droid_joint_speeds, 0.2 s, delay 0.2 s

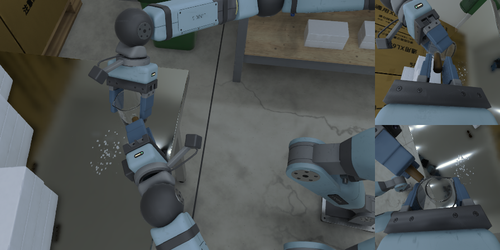R joints 66 17 -55 78 -98 79 -27, 698 -10 922, 4 61 -79, 98 -18 -9, 61. L joints 49 33 -52 102 78 -26 85, 661 53 938, 48 -87 -14, -28 0 -96, 25. Torso joints 172. Camera 475 363 1550, 13 -48 -87, -98 -17 -5

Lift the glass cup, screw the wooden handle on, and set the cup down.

[0.00, 0.00, 0.00, 0.00, 0.00, 0.00, 0.00, 0.42, -0.02, -0.02, 0.03, -0.01, 0.04, -0.01, 0.51, 0.73, 0.003]
